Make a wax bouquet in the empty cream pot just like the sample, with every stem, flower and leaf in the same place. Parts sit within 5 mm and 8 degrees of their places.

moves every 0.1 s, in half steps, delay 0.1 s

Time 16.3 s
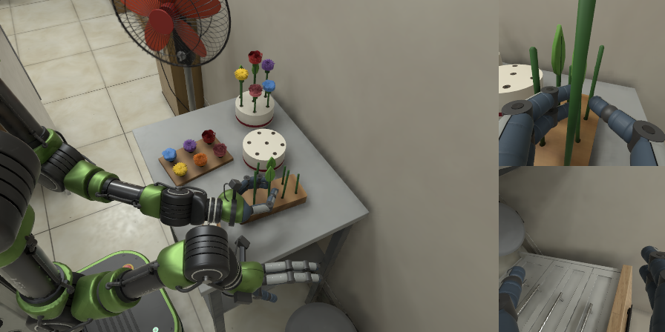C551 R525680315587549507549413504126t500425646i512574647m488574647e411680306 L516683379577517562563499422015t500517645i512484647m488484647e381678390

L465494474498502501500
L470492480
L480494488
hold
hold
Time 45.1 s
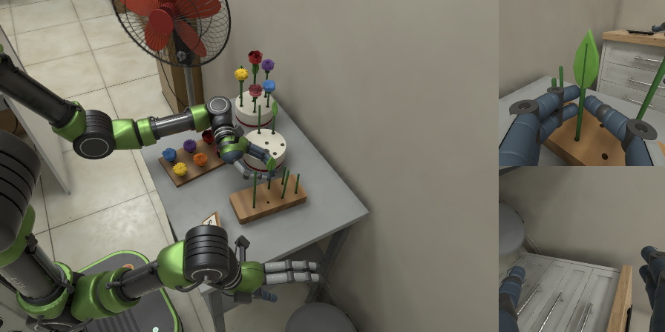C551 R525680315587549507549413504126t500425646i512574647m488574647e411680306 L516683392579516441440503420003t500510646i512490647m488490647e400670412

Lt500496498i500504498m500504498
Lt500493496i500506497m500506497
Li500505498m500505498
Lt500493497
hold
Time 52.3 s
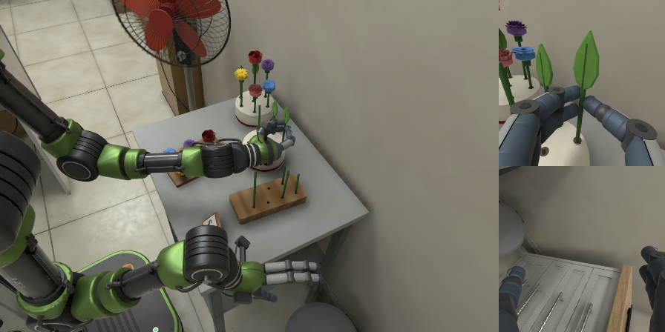C551 R525680315587549507549413504126t500425646i512574647m488574647e411680306 L527675424550517585586500449002t500510645i512491647m488491647e398672395

L497526499500502500500
L497516499
hold
hold
hold
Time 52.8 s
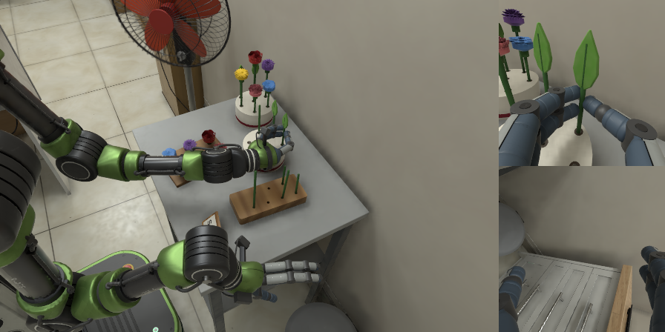C551 R525680315587549507549413504126t500425646i512574647m488574647e411680306 L527679424551517584585500448002t500510645i512491647m488491647e398672395

Lt500497499i500503499m500503499
Lt500499500i500501500m500501500
Lt500502500i500498500m500498500
Lt500503500i500497500m500497500
Lt500504500i500496500m500496500
Lt500505500i500495500m500495500
hold
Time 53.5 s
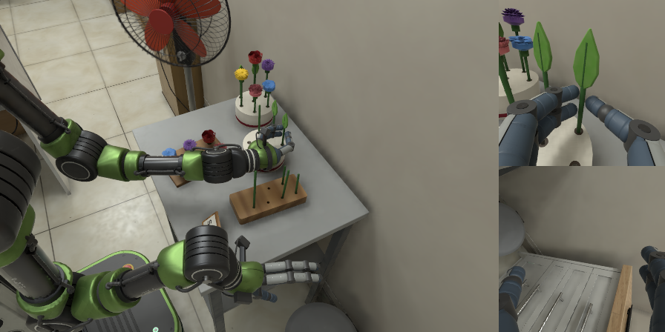C551 R525680315587549507549413504126t500425646i512574647m488574647e411680306 L527679424551517584585501448009t500514646i512488647m488487647e398672395

hold
hold
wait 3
L489496488
L477496476
L457494471
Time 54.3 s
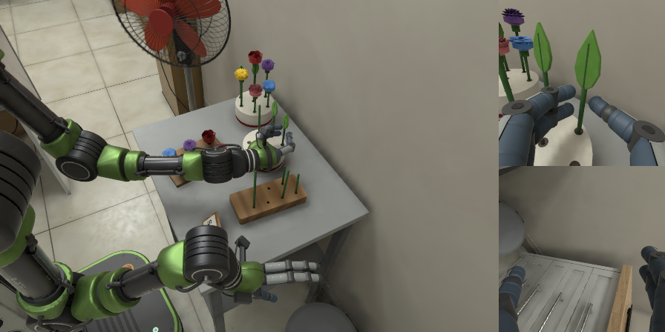C551 R525680315587549507549413504126t500425646i512574647m488574647e411680306 L527679424551517584585500448015t500517646i512484647m488484647e397673395

L434490475499502498500
L406488479501506497500
L385484482503508496500
L371482478503510496500
L370478467503512496500
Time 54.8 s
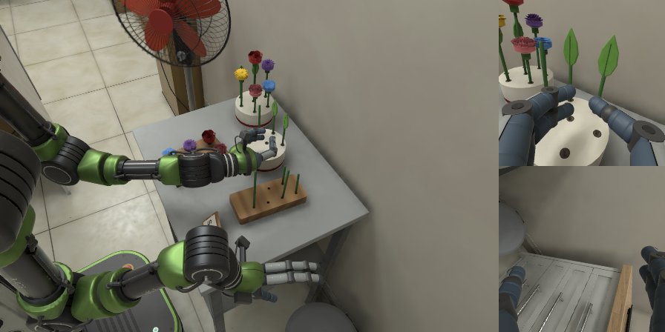C551 R525680315587549507549413504126t500425646i512574647m488574647e411680306 L513677418554516583584500445015t500517646i512484647m488484647e383678395

L375474453504512495500
L388470439506514494500
L414466420506514494500
L444464403507514496500
L482462389509514495500
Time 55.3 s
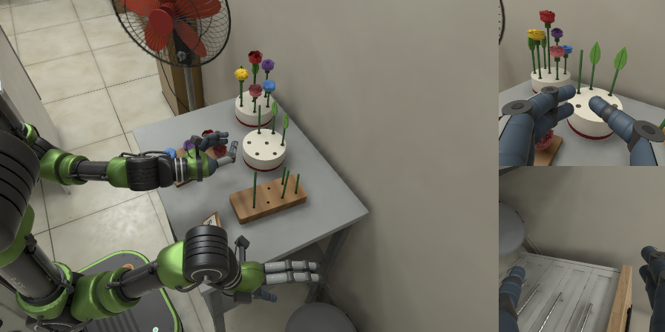C551 R525680315587549507549413504126t500425646i512574647m488574647e411680306 L488672407562512577578499437015t500517646i512484647m488484647e358681399

L510464382509512495500
L537464381509512495500
L552468384510510497500
L560470394508510498500
L560474407506508499500
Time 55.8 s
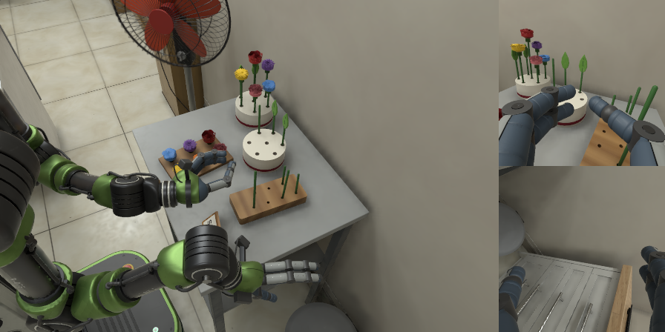C551 R525680315587549507549413504126t500425646i512574647m488574647e411680306 L490664383569506572572501430015t500517646i512484647m488484647e365680396

L549480432503506498500
L534486454503504498500
L517492477
hold
hold
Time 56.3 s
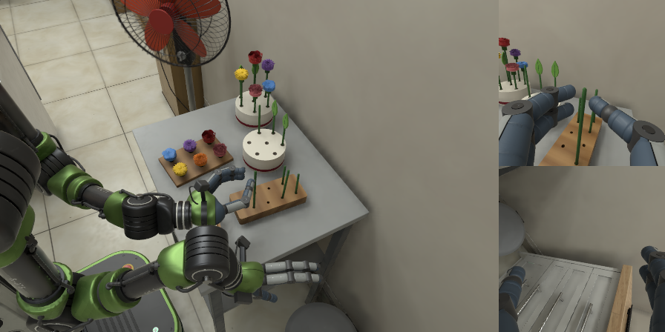C551 R525680315587549507549413504126t500425646i512574647m488574647e411680306 L500661369572502569569503428015t500517646i512484647m488484647e377678388

hold
L501504506
L509508511
L515512519
L519514522499502498500
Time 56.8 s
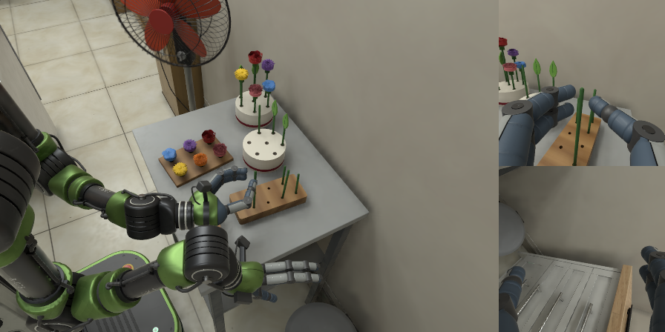C551 R525680315587549507549413504126t500425646i512574647m488574647e411680306 L502661369572502569569503428015t500517646i512484647m488484647e377678388

L517514523
L512512518
L507508512
hold
hold
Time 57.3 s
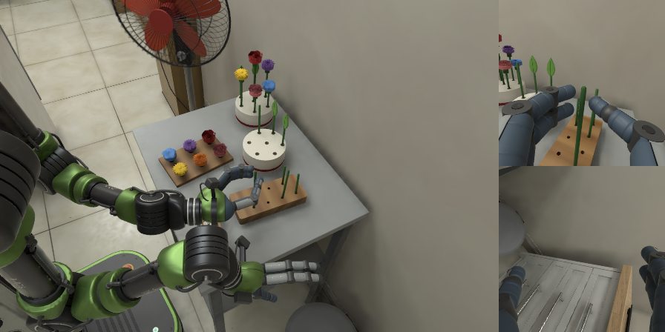C551 R525680315587549507549413504126t500425646i512574647m488574647e411680306 L505664373573502568568502427015t500517646i512484647m488484647e378678389

hold
Lt500496500i500505500m500505500
L500496500498498501500t500495500i500506500m500506500
Lt500495500
Lt500495500i500506500m500506500
Lt500495500i500506500m500506500
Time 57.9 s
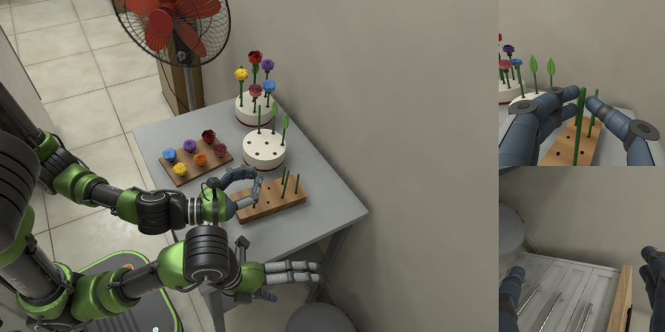C551 R525680315587549507549413504126t500425646i512574647m488574647e411680306 L506664373572503569569502428005t500512646i512490647m488489647e379678388

Lt500499500i500506500m500503500
Lt500496498i500503498m500503498
Lt500493496i500504497m500505497
Lt500492496
Lt500492497i500506498m500506498
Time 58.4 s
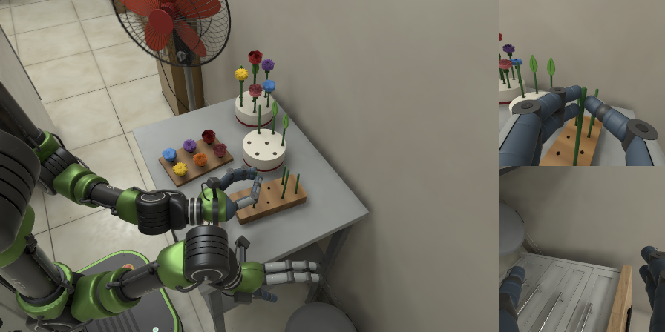C551 R525680315587549507549413504126t500425646i512574647m488574647e411680306 L506664373572503569569502428002t500510645i512491647m488491647e379678388

L497488499i500506498
L497472499
L497456502
L497446504
L501446522499498498500
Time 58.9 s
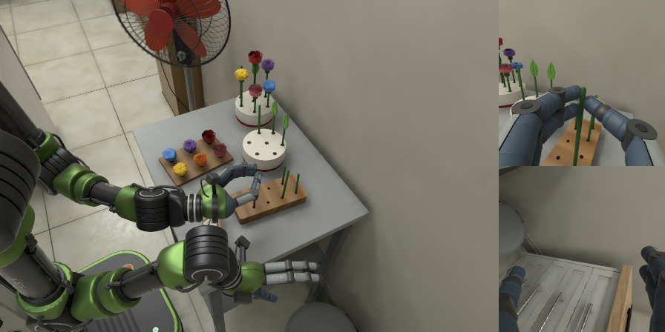C551 R525680315587549507549413504126t500425646i512574647m488574647e411680306 L506658373572503569569502428002t500510645i512491647m488491647e380678388

L508448551499494498500
L513456582499492498500
L518462607498490501500
L520470619498490501500
L521474625497490499500
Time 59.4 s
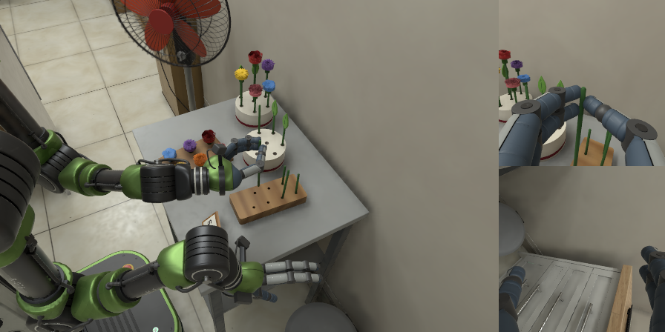C551 R525680315587549507549413504126t500425646i512574647m488574647e411680306 L508650387569504572572501431002t500510645i512491647m488491647e382677389

L522478627497490499500
L522482630497488499500
L521486625498488501500
L520494619498488501500
L518502598498490501500
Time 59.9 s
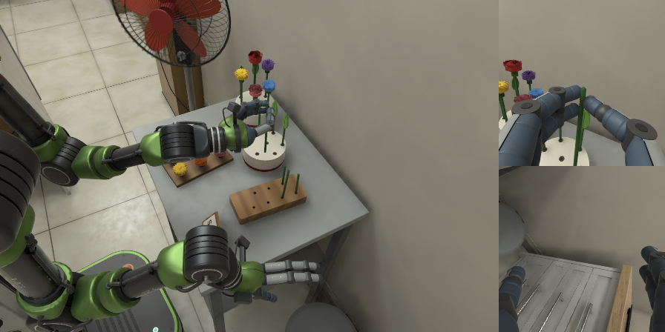C551 R525680315587549507549413504126t500425646i512574647m488574647e411680306 L514646417562505578578500438002t500510645i512491647m488491647e386677395

L510514568
L504516537499496498500
L500512516
hold
hold
